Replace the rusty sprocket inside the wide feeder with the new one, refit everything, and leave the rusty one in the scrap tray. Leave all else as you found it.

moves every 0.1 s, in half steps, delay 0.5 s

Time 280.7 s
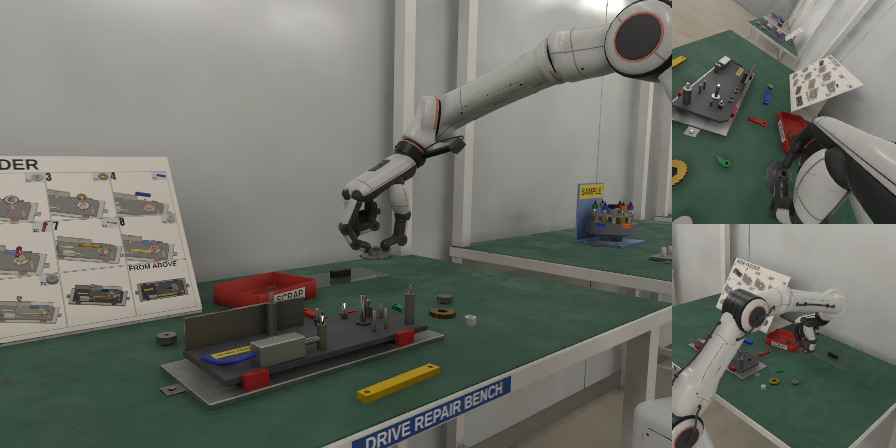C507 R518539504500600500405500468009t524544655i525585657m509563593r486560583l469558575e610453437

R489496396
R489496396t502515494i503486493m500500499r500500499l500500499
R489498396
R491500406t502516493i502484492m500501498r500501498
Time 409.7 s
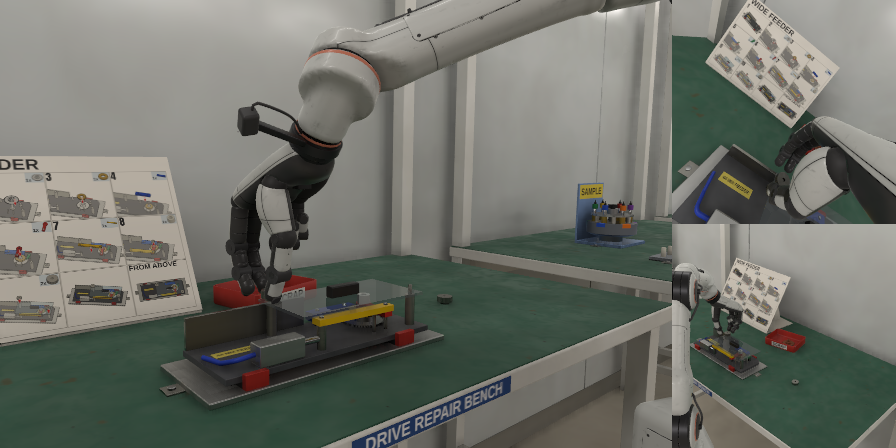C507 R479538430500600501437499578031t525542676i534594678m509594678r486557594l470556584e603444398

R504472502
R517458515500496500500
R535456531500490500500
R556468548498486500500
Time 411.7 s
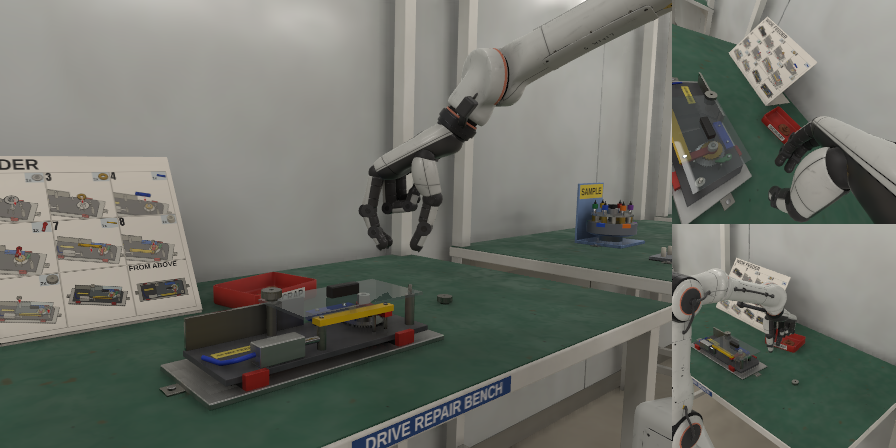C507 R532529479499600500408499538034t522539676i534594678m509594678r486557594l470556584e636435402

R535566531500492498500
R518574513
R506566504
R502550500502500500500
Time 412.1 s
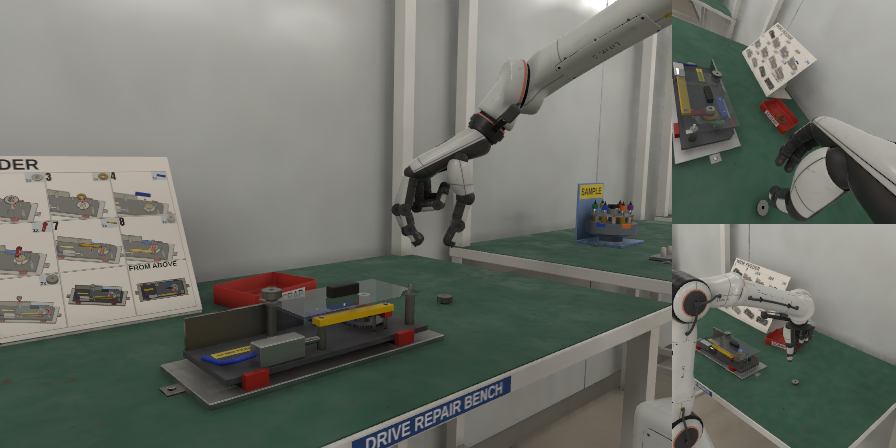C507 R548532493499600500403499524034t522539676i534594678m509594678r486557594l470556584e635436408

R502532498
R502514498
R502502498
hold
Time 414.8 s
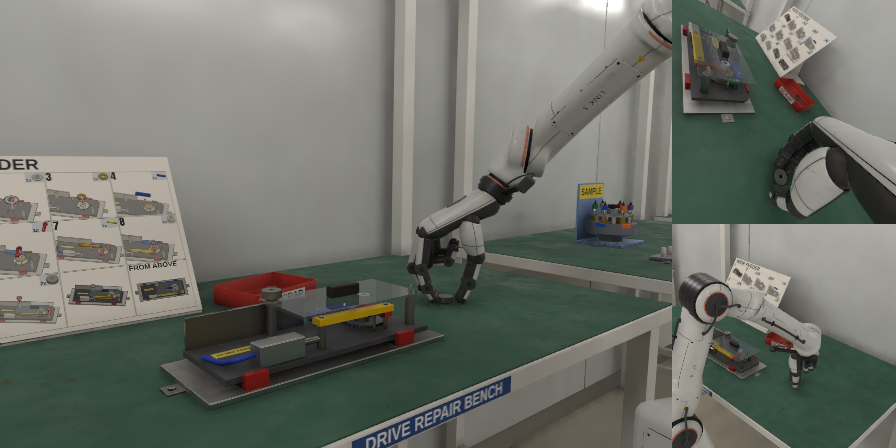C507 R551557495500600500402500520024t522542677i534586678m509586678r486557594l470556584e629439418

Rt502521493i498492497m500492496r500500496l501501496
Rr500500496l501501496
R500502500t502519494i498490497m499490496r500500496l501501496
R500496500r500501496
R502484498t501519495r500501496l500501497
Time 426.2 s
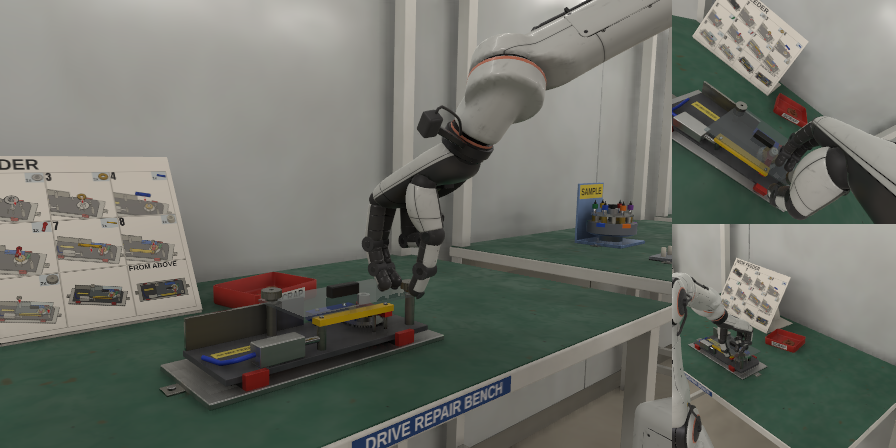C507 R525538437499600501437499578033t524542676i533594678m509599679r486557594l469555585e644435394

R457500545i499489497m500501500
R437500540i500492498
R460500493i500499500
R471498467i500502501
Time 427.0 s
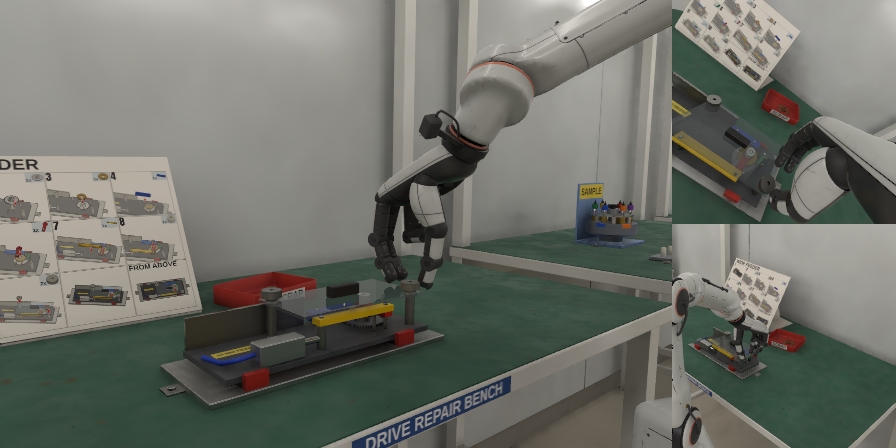C507 R527538450501600499437501578037t516534677i533591677m509594677r486557594l469555585e642435395

R525496483t499500499
R527500527t497497500m500498500
R552502552m499496499
R570502550m498494499
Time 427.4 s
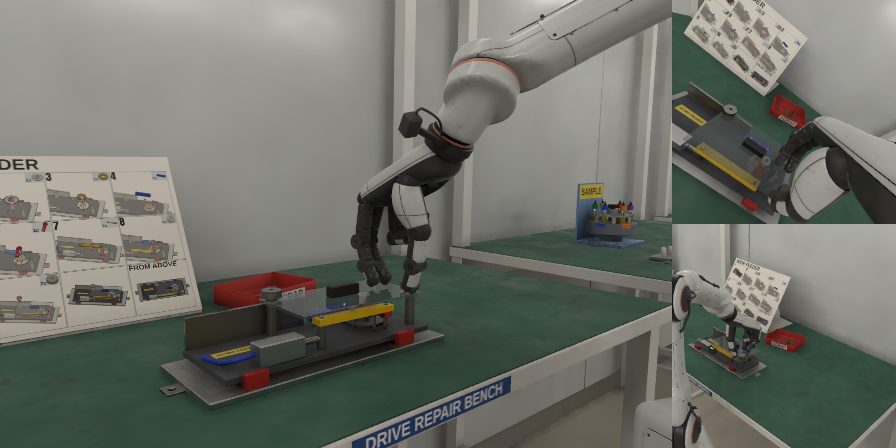C507 R522538439501600500437500578033t523539677i533594678m509594677r486557594l469555585e640435395

R555500520m499493498
R515502520i498492499m500499500
R458500547i499489498
R437500540i499492498
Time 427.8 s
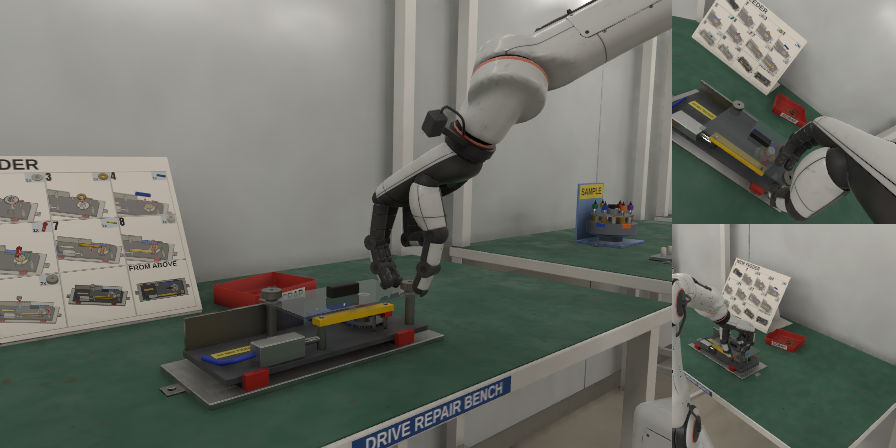C507 R527538440500600501436499577036t523540676i533594678m510600679r486557594l469555585e645435394

R460500493i500499500m500501500
R471498467i500502501
R455498475t509505500
R467500465t514507500
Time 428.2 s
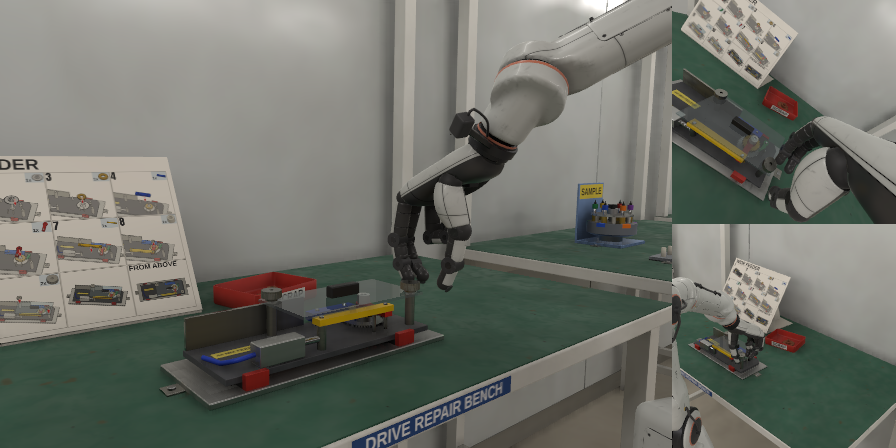C507 R531538449499600500437500578034t522539677i533594678m509593678r486557594l469555585e646435393

R506502428t522512501
R530502433t519515499
R525498483t502502500
R527498529t496498500
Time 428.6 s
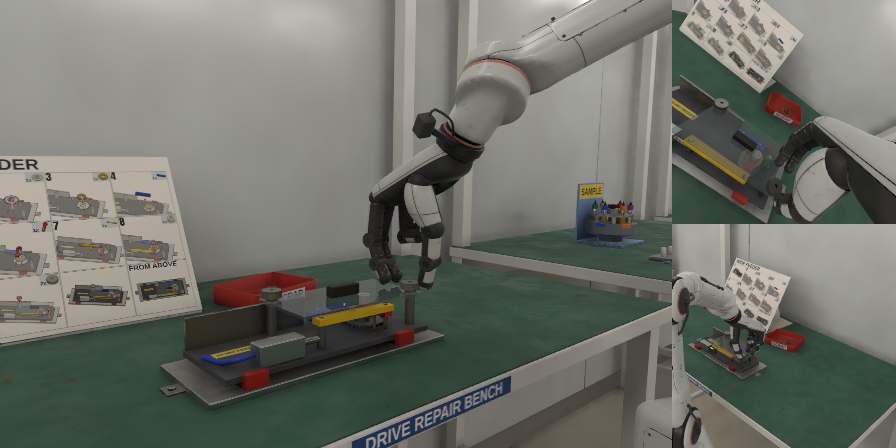C507 R523538447501600500437501577043t504530676i533594678m509594678r486557594l469555585e638435396

R554500552
R562500550t496497500m499494498
R535500523i500499499m500493498
Ri499493498m500499500
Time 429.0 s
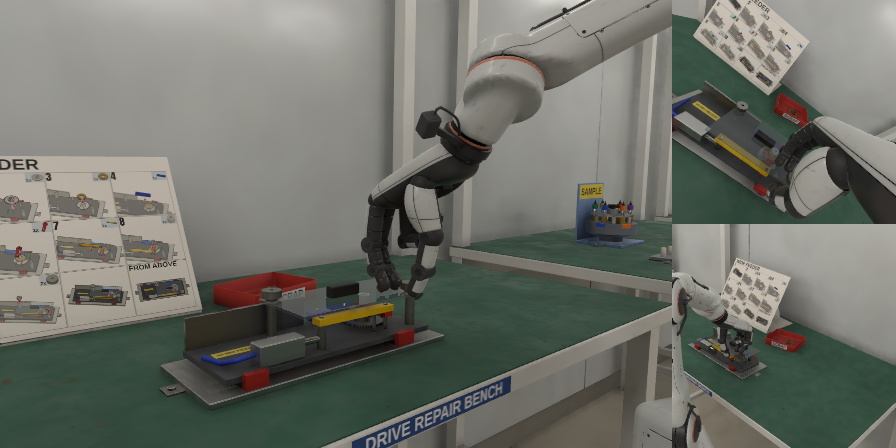C507 R524538436500600501437499578032t528542676i533594678m509597679r486557594l469555585e643435394

R504500500i499492498
Ri498490498m500502501
R512500500i498490498
R526500497i498489498
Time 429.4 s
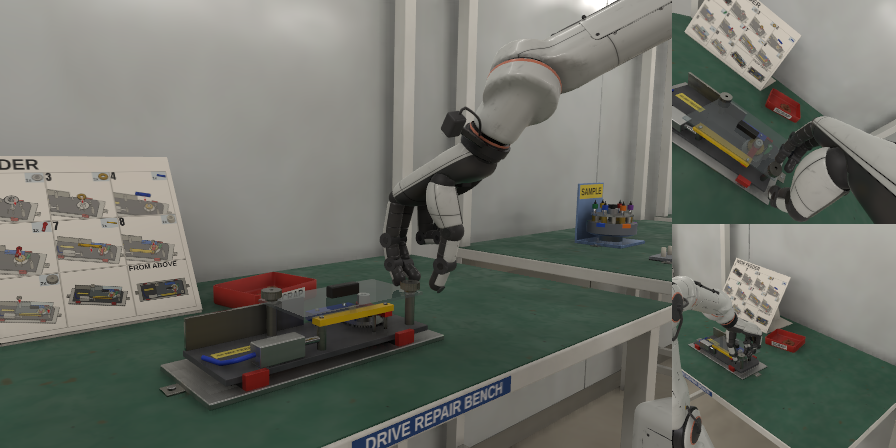C507 R533538445499600500437500578037t522539676i534600679m509593677r486557594l469555585e650435392

R508500514i498488497
R457498543i499486497
R437498538i500491498
R460500493i501502501
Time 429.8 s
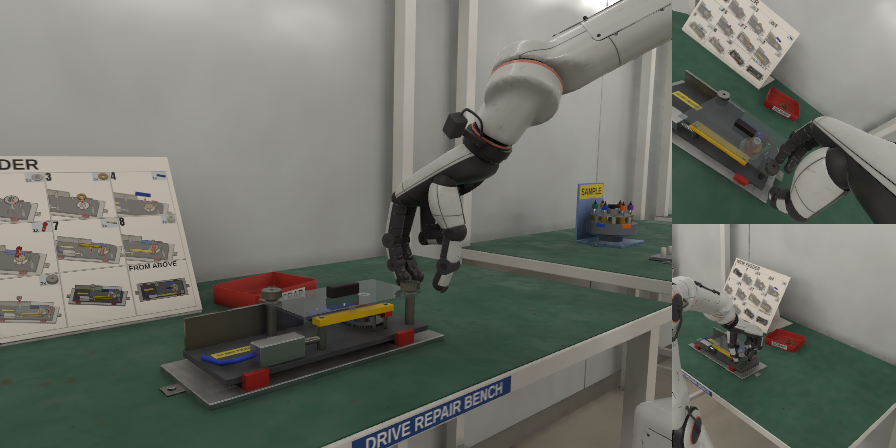C507 R533538445500600500437500578037t521539676i534600679m509594678r486557594l469555585e649435392

R471496467t503503500i501506502
R455498475t509505501i501507502
R465500483t514507501i500504501
R505502476t518515499
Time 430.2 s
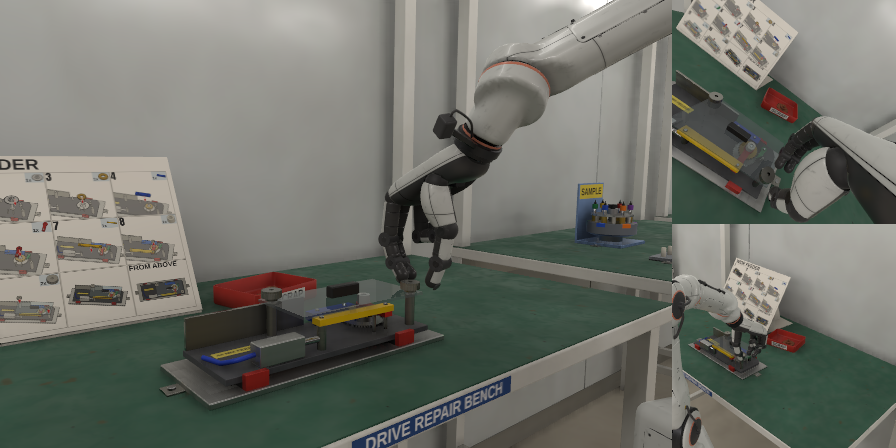C507 R527538451501600500437501578034t519536677i533587676m509594678r486557594l469555585e642435395

R535502481t511517498
R540498497t501504499
R526498507t496498500
hold
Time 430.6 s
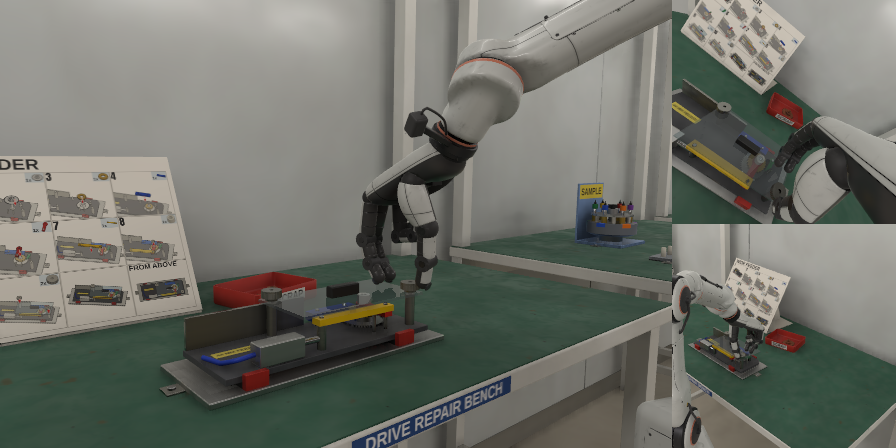C507 R521538445501600500437501578045t517528678i534593678m509594678r486557594l469555585e637435396

Rt496497500
R502498500
Rt499499500
R502492500t500494500i500506500m500505500
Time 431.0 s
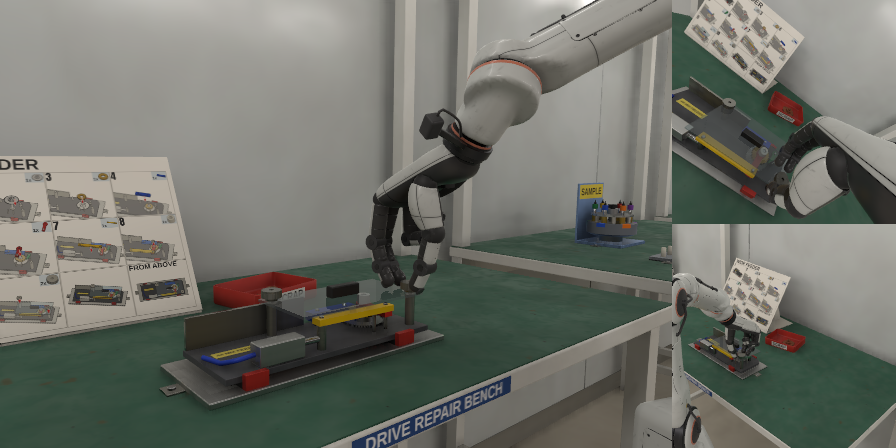C507 R527538444500600500437499578031t525542676i533594678m509594678r486557594l469555585e644435394

R502480500t500489500i500511500m500511500
R504464500t500484500i500516500m500515500
R504450502t500483500i500517500m500517500
R519444515t500487500i500513500m500513500
R543446535
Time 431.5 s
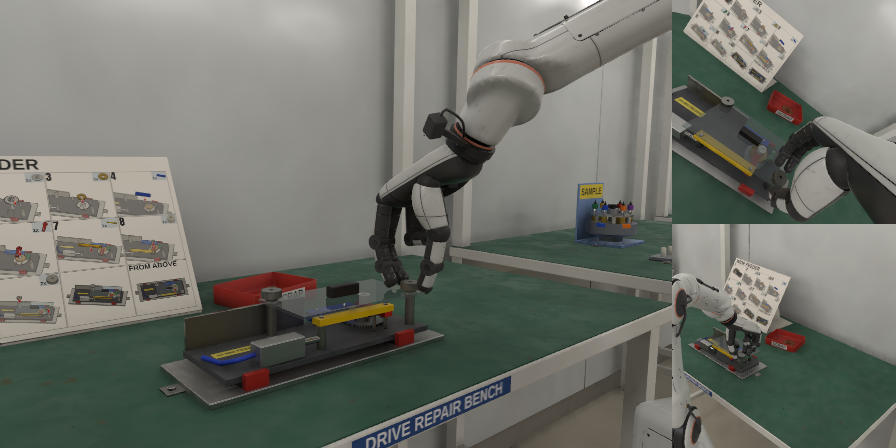C507 R527538444500600500437500578034t521539676i533594678m509595678r486557594l469555585e644435394

R562452548
R570462558
R576470562
R578472561
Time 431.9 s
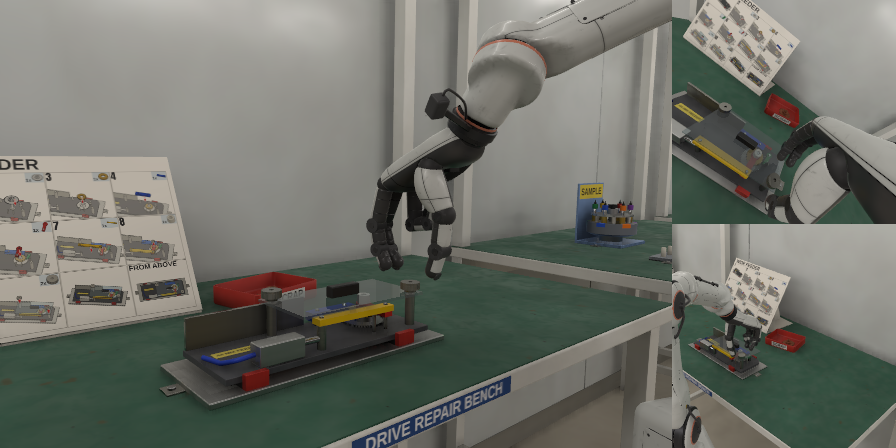C507 R528529444500600500437499578071t521521677i533613678m509613678r486557594l469555585e649435393

R574470560
R568472556
R553480544
R535488529
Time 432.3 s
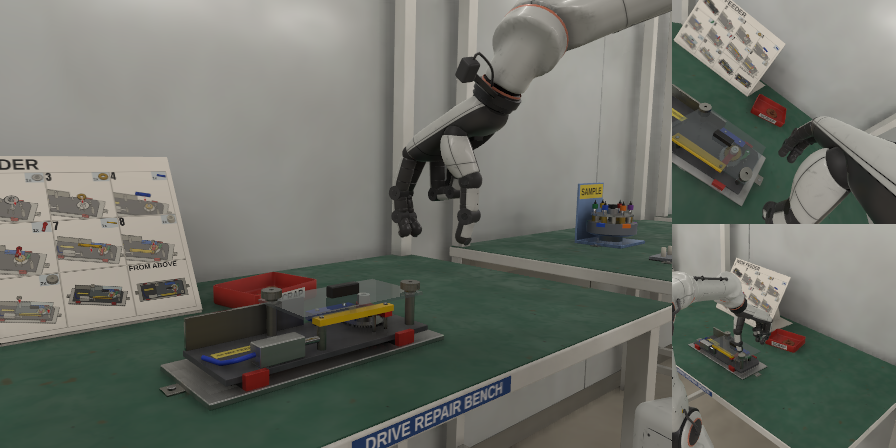C507 R539521454499600500437500578080t521516676i534617678m509618678r486557594l469555585e657436388

R521492515
hold
hold
hold
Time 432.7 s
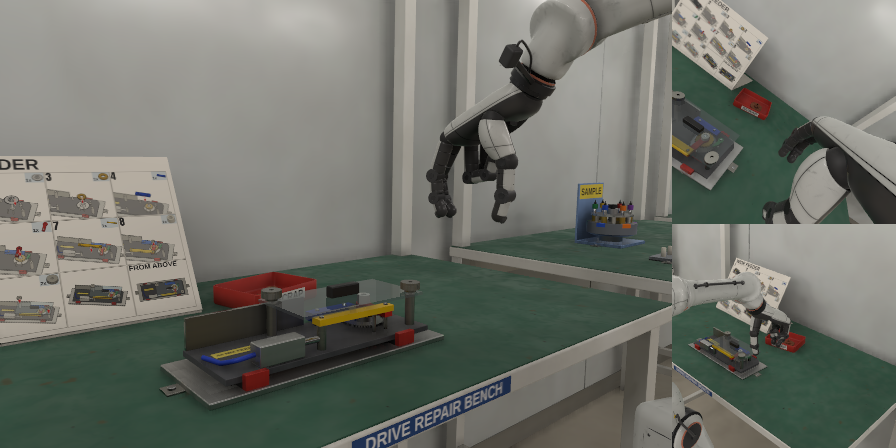C507 R555515466499600500437500578080t521516676i533617678m509618678r486557594l469555585e661438380

hold
hold
R500500502
hold
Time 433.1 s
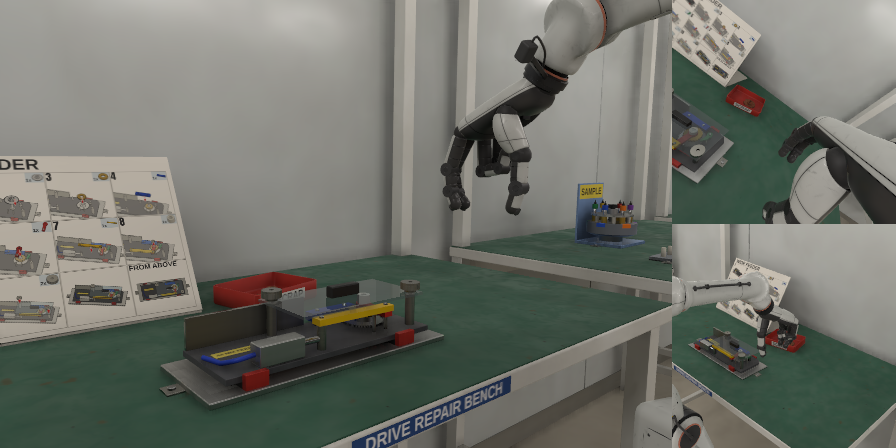C507 R561513470500600500437500578080t521516676i533617678m509618678r486557594l469555585e661438378

hold
R502500500
hold
hold
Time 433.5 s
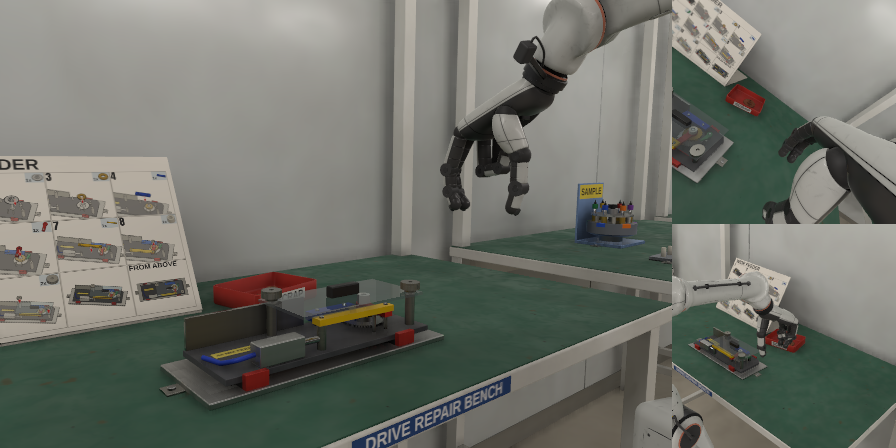C507 R560513470500600500437500578080t521516676i533617678m509618678r486557594l469555585e661438378

hold
hold
hold
hold
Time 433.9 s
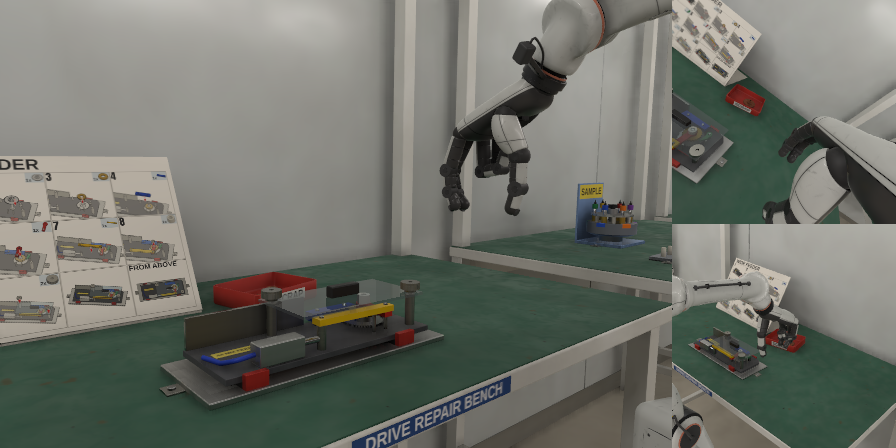C507 R560513471500600500437500578080t521516676i533617678m509618678r486557594l469555585e661438378

hold
hold
hold
hold
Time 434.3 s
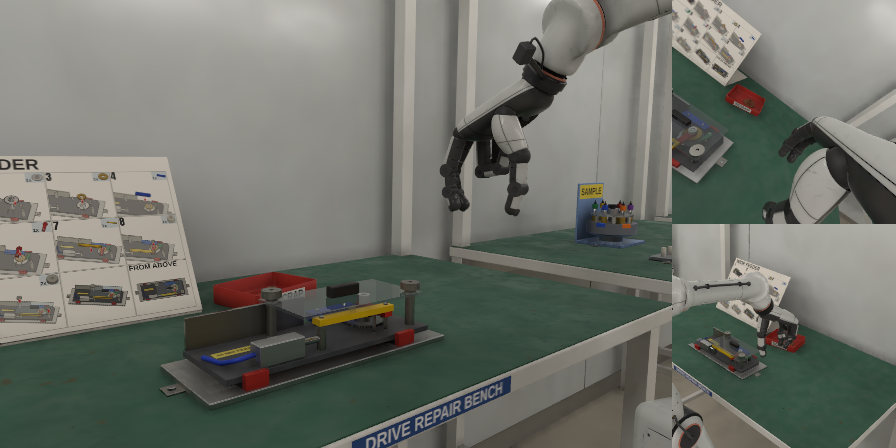C507 R560513471500600500437500578080t521516676i533617678m509618678r486557594l469555585e661438378

done
